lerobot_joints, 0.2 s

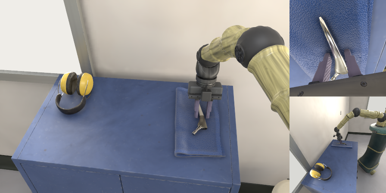R joints 20 71 -3 63 12 60 10, 606 -186 23, -18 20 -96, -63 -78 -5, 29. Torso joints 826. Camera 110 374 811, 61 -39 -69, -58 -81 -5
{"j1.pos": 20.0, "j2.pos": 70.9, "j3.pos": -3.3, "j4.pos": 63.3, "j5.pos": 11.9, "j6.pos": 60.2, "j7.pos": 9.7, "grip.pos": 26, "t1.pos": 826.4}

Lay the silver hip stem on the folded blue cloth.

{"j1.pos": 20.0, "j2.pos": 71.0, "j3.pos": -3.3, "j4.pos": 63.3, "j5.pos": 11.9, "j6.pos": 60.3, "j7.pos": 9.7, "grip.pos": 32, "t1.pos": 826.4}
